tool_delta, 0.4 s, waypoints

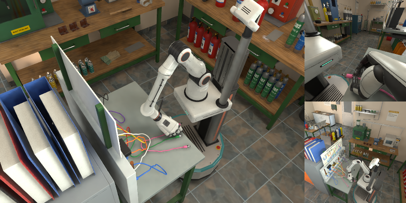R 190 1410 949, 37 86 36, 70 0 -72, 0, tips 24 56 155, 26 76 158, 9 61 105, -14 57 94, -31 56 85. Base. Camera 1409, 1 77 64, 100 -1 0

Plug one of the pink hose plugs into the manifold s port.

R499500501500500500500t502515492i503484491m500500494r500500496l501500496 B500500500
